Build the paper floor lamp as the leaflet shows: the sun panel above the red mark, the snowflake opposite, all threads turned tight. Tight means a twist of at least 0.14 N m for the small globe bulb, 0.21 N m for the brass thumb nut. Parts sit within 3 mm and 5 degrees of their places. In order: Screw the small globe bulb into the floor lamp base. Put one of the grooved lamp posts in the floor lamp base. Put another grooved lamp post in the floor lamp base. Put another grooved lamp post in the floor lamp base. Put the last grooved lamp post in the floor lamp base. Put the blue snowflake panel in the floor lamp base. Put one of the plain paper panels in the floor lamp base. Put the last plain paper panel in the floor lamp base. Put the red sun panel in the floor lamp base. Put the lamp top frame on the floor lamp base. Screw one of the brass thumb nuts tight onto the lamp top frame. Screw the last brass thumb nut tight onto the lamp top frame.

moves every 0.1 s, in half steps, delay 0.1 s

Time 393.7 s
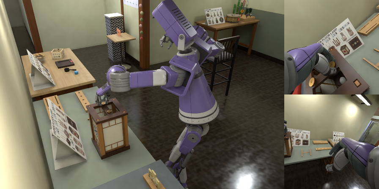C530 R543649695469591472406474521038t515520624i523573626m506573625r490540566e637649673 L437694562500600500592500539023t515470625i524433626m506432626r490460566e472624500

Lt501491497i499510498m500510497r500500498
Lt501486495i499513497m500513496r500500497
Lt501484495
Li498511497m499510497r500500497
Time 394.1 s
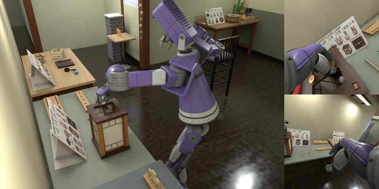C530 R543649695469591472406474521038t515520624i523573626m506573625r490540566e637649673 L437694562500600500591500541020t515469624i525435626m507434625r490460564e472624501

Lr500500497
hold
L503500501499502498500r500500497
L502500499499514498500
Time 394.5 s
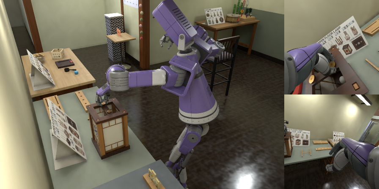C530 R543649695469591472406474521038t515520624i523573626m506573625r490540566e637649673 L437694562500600500591500541020t515469624i524435626m506434626r490460561e472624501

L501500497500526500500
L501500497500536500500r500499497
L502500499500540500500
L502500499502540499500
